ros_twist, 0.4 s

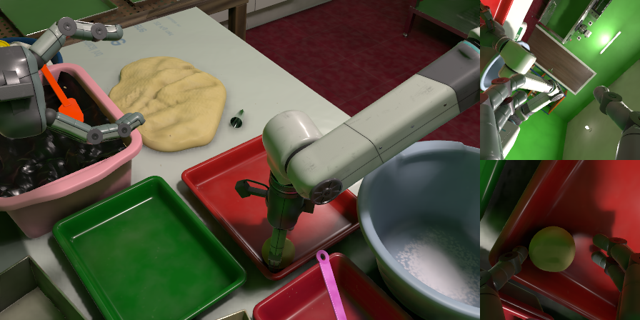R 579 -46 827, 0 0 -100, 64 -77 0, 79, tips 0 -49 145, 12 47 147, -12 47 147. L 673 157 1197, -6 -98 -18, 55 -18 81, 83, tips 0 50 146, 12 -49 147, -12 -49 147. Camera 220 329 1521, 57 -44 -69, -59 -80 3

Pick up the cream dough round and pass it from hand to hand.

right_twist: {linear: {x: 0.001, y: 0.000, z: -0.001}, angular: {x: 0.00, y: 0.00, z: 0.00}}
right_gripper: {position: 0.073}
right_thumb: {thumb_x: 0.000, thumb_y: 0.014, thumb_z: 0.000}
right_index: {index_x: 0.000, index_y: -0.011, index_z: 0.000}
right_middle: {middle_x: 0.000, middle_y: -0.011, middle_z: 0.000}
left_twist: {linear: {x: 0.000, y: 0.000, z: 0.000}, angular: {x: 0.00, y: 0.00, z: 0.00}}
left_gripper: {position: 0.083}
left_thumb: {thumb_x: 0.000, thumb_y: 0.000, thumb_z: 0.000}
left_index: {index_x: 0.000, index_y: 0.000, index_z: 0.000}
left_middle: {middle_x: 0.000, middle_y: 0.000, middle_z: 0.000}
